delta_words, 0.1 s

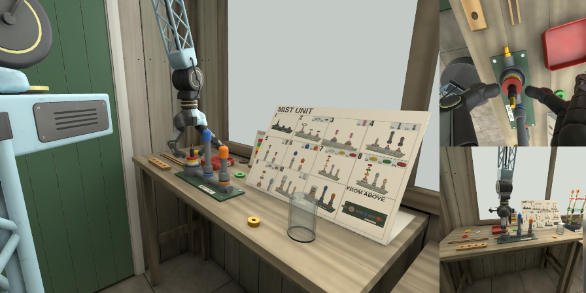R -106 230 846, 2 100 1, 92 -2 38, 46, tips 0 -36 158, 30 122 159, 0 33 160, -30 121 160. Camera 312, 0 23 97, 100 1 0

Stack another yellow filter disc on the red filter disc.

R up 3 away 1 open 1t500500500i500502498m500500499r500502498
